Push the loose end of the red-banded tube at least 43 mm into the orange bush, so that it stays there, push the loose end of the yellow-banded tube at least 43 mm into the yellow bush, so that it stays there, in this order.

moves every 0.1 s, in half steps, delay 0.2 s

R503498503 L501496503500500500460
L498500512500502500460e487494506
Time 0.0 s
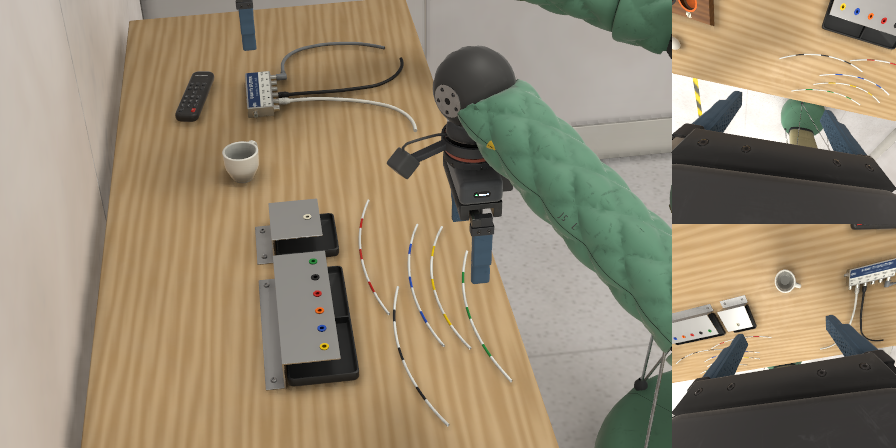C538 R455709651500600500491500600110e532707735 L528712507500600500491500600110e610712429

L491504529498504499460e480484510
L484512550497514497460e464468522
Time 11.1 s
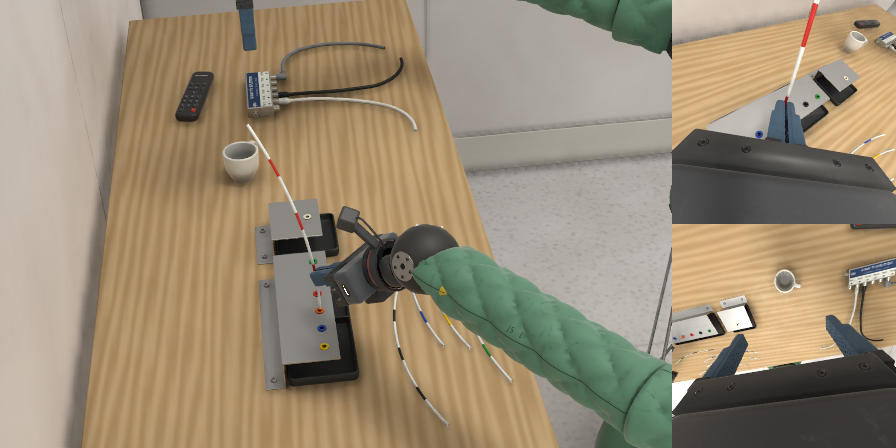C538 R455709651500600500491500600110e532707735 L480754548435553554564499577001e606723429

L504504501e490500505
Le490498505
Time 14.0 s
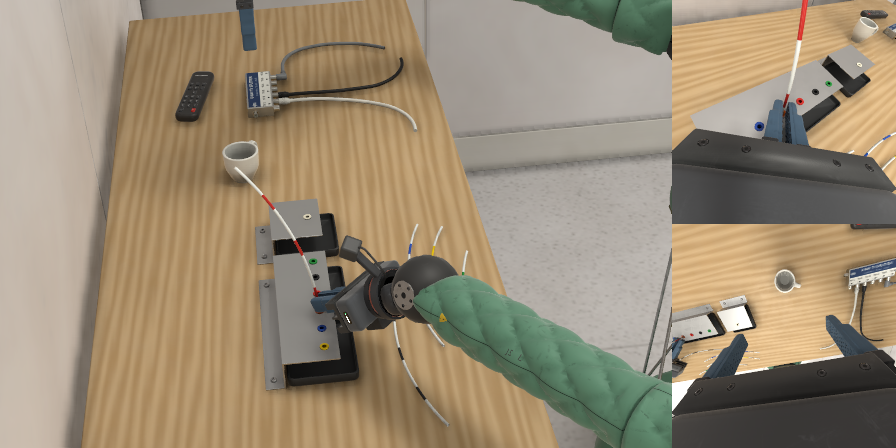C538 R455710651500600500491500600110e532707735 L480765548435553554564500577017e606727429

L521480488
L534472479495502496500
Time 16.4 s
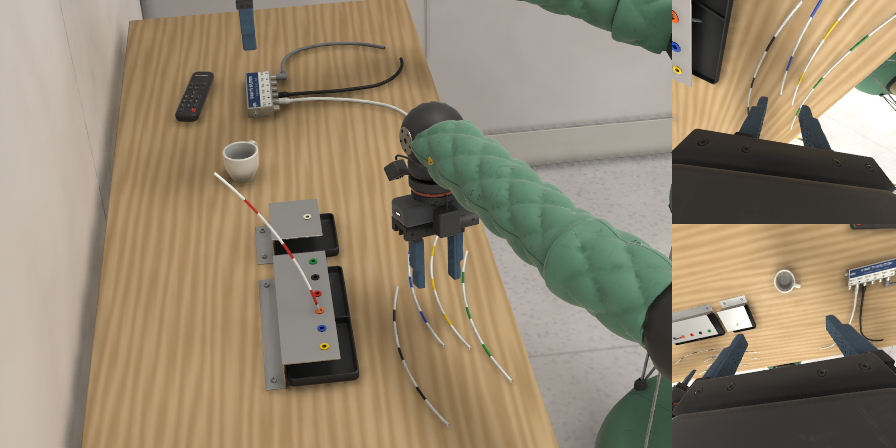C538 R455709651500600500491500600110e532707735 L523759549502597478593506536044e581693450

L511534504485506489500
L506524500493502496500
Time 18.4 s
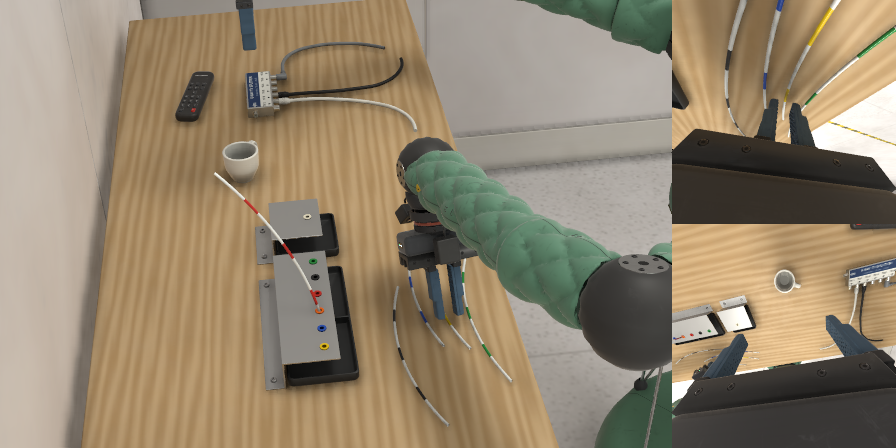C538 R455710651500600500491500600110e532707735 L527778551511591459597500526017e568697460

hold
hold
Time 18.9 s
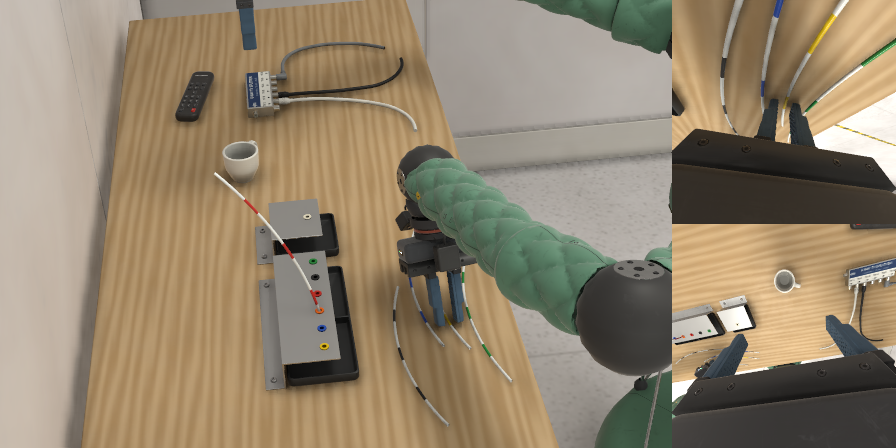C538 R455709651500600500491500600110e533707735 L527780551511591459597500526017e568698460

hold
hold
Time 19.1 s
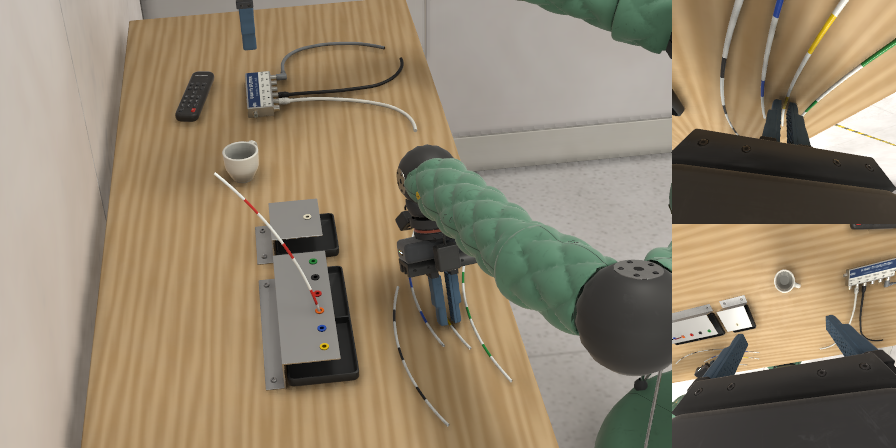C538 R455709651500600500491500600110e532707735 L527780551511591459597500526003e568698460

hold
L504480499504504501500
L506460500511510504500
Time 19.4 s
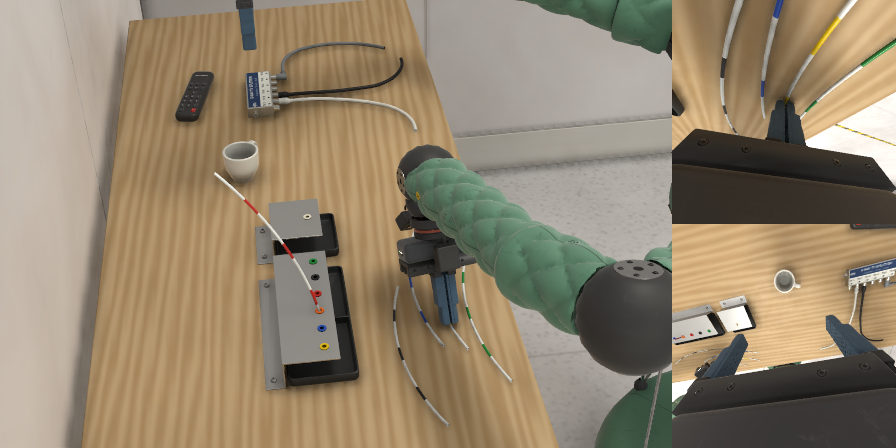C538 R455709651500600500491500600110e532707735 L527780551511591459597500526002e568698460

L505440497522512505500
L504430495530512505500e555496453
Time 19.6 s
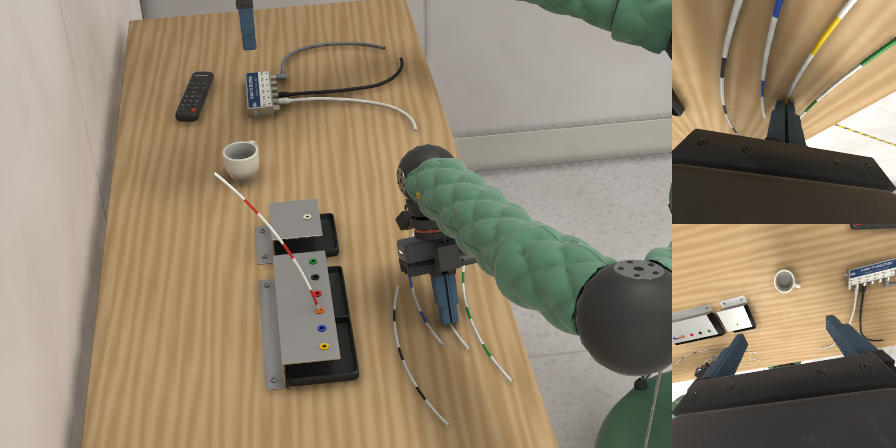C538 R455710651500600500491500600110e532707735 L527779551511591460597500525002e568698460

L494426492536508507500
L485428489537502508500
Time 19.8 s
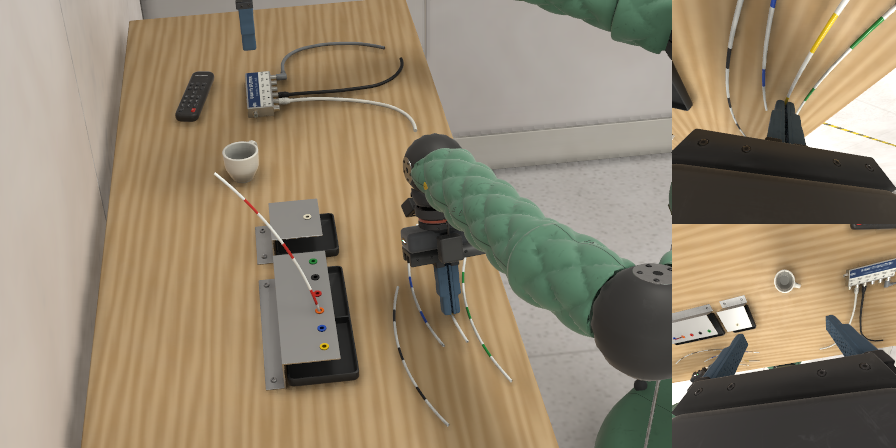C538 R455710651500600500491500600110e532707735 L527773551507594465598500521002e573697456

L475436486538496506500
L465442485537494508500
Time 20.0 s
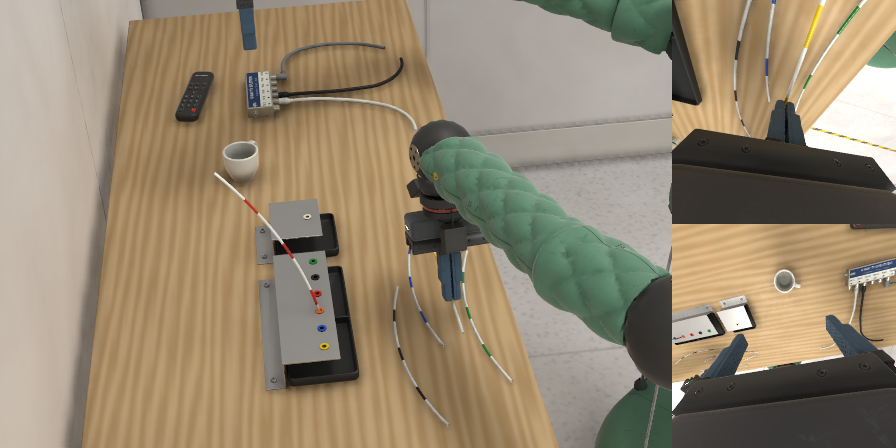C538 R455709651500600500491500600110e533707735 L527766550504597477598500517001e580696450

L457450482537488508500e543522465
L454456481535484509500
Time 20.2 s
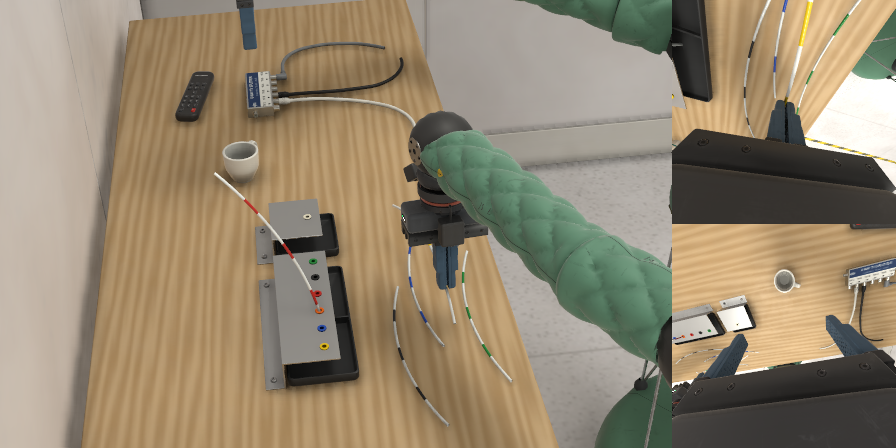C538 R455709651500600500491500600110e533707735 L524759549502600490598500518001e586698445

L447460481532480510500
L447466481530480510500
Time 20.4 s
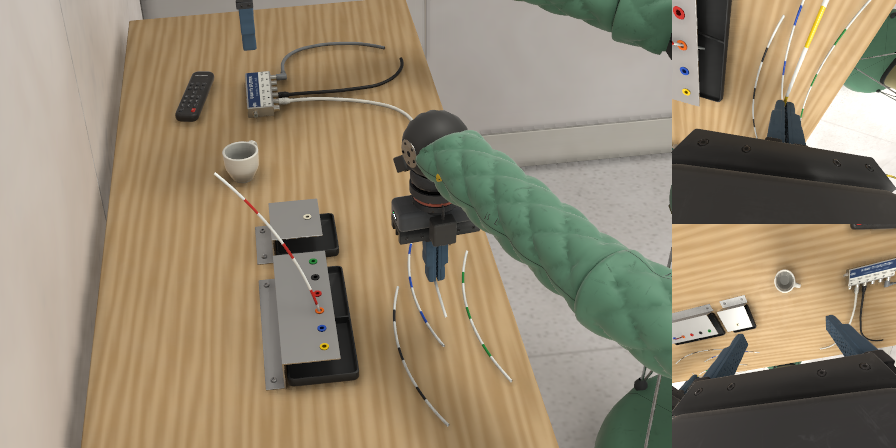C538 R455709651500600500491500600110e532707735 L520754547499600504598500522001e592701441

L442470479532480510500
L442476477532480512500
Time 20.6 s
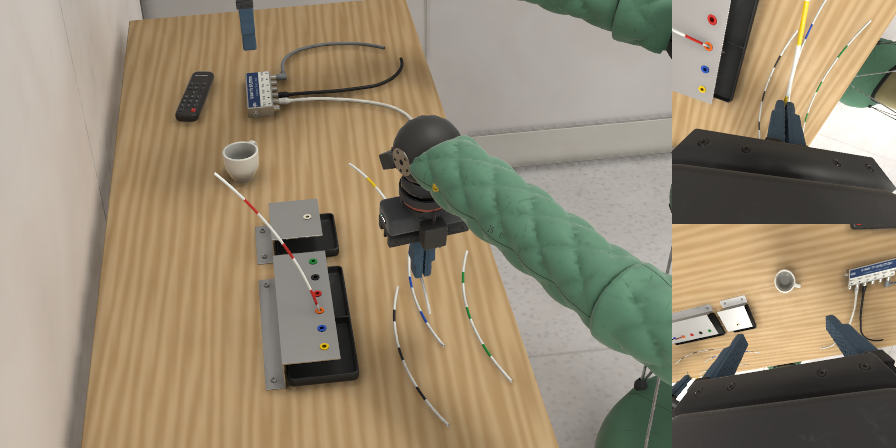C538 R455709651500600500491500600110e532707735 L515750544495599515596500529001e596703437

L442478477531478514500e522526484
L445482476529478515500e521520486
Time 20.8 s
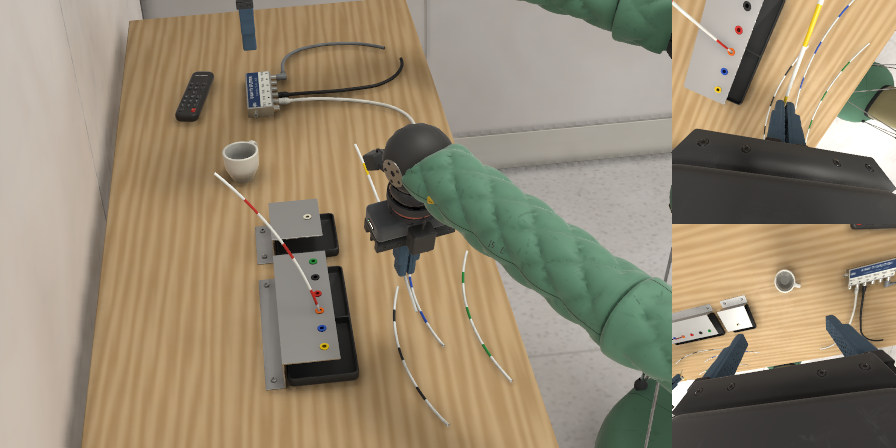C538 R455709651500600500491500600110e532707735 L509747542491596526594500535001e599705435

L447484477528478517500
L448490477530480518500
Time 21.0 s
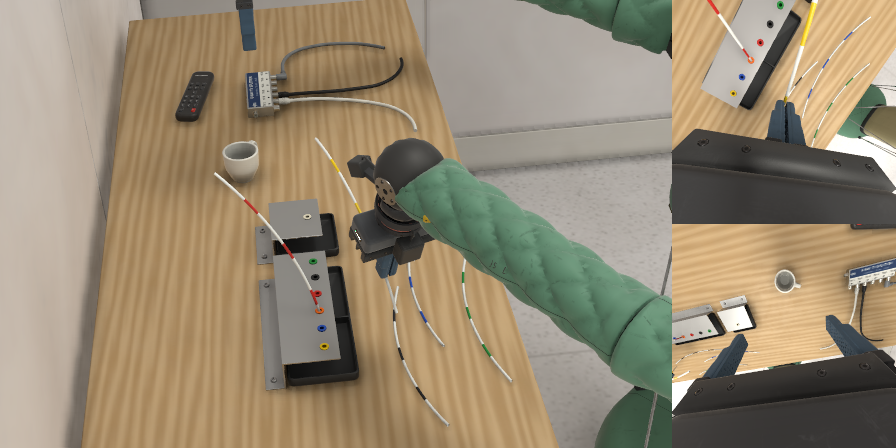C538 R455709650500600500491500600110e532707735 L502745539484592535591499542001e602708433

L452494478529480520500
L457498478527478519500
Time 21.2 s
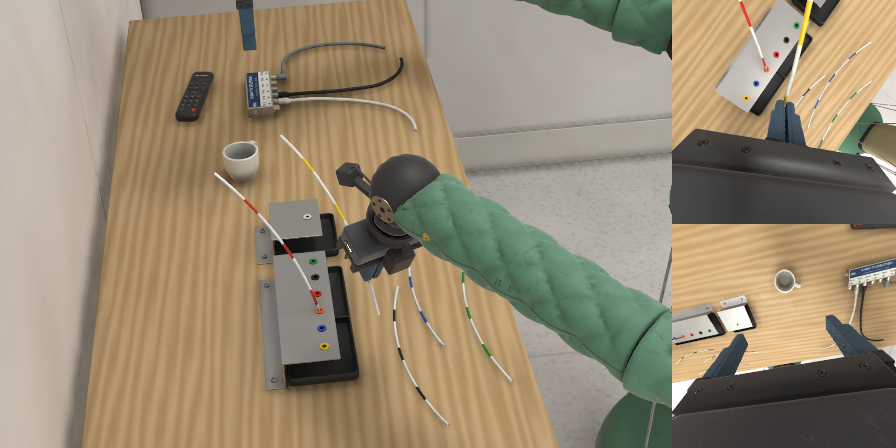C538 R455709651500600500491500600110e532707735 L496744537476587543587500549001e605710431

L466500481526478519500
L472504483527480521500
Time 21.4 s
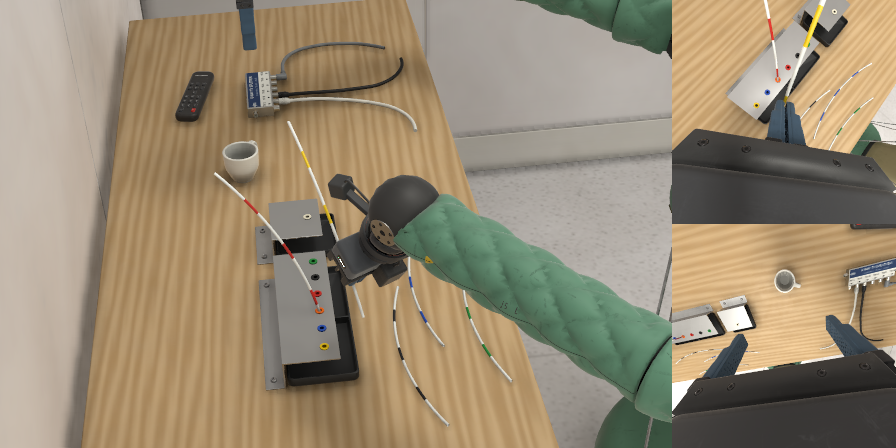C538 R455709651500600500491500600110e532707735 L491744534467580550583500555001e608714429

L478508484526482523500
L484514484524484524500
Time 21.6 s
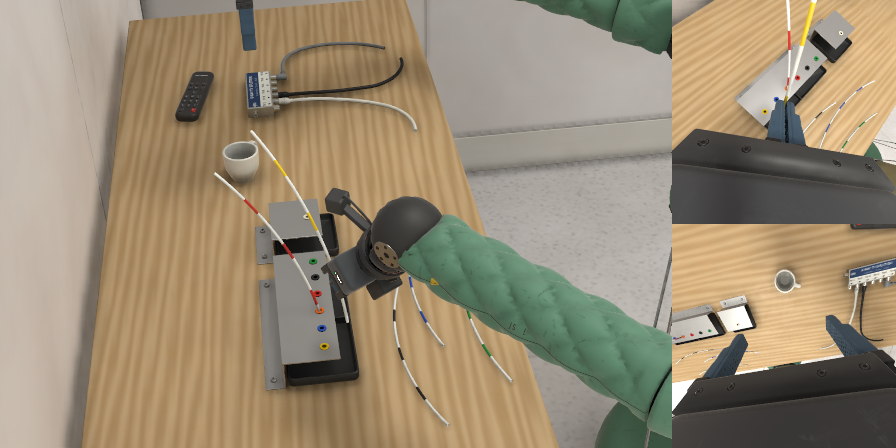C538 R455709651500600500491500600110e532707735 L487744532458573554579500562001e612717428

L489524488519490519500
L490530493513494512500e505520497
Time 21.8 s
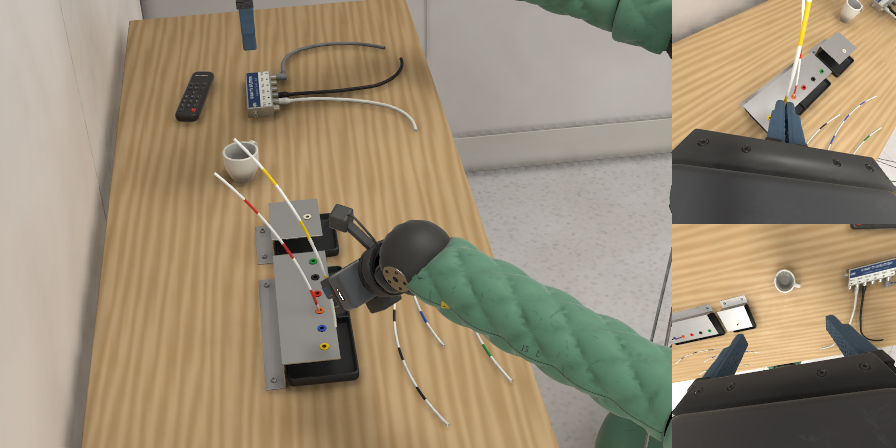C538 R455709651500600500491500600110e532707735 L484745530449564557574500567001e616720426

L492526499506498506500e491510503
L497516501
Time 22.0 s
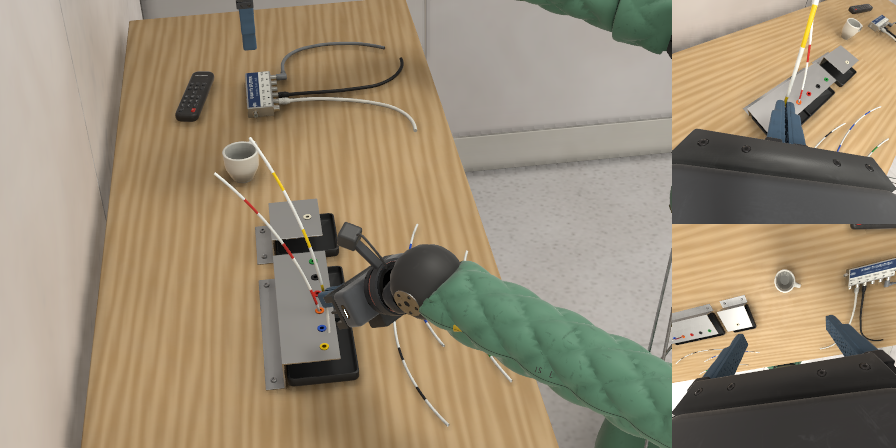C538 R455709651500600500491500600110e533707735 L483748528442556559572500570001e619723424

L502508501
hold
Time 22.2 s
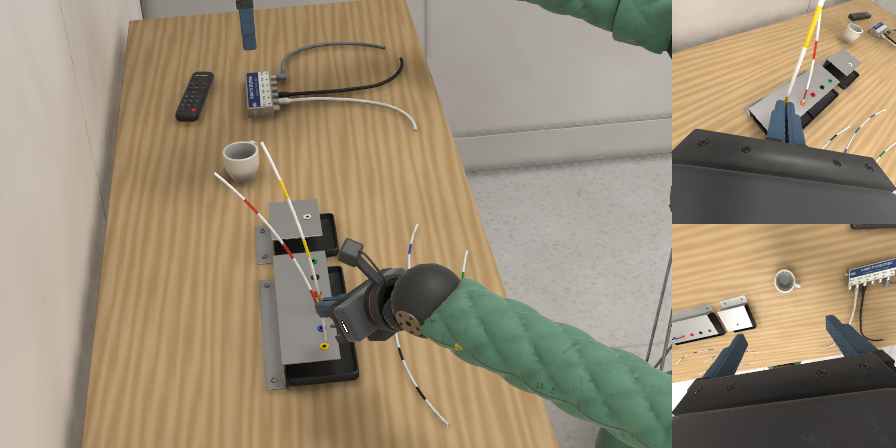C538 R455709651500600500491500600110e533707735 L482751528440553560571500571001e620724424

hold
hold
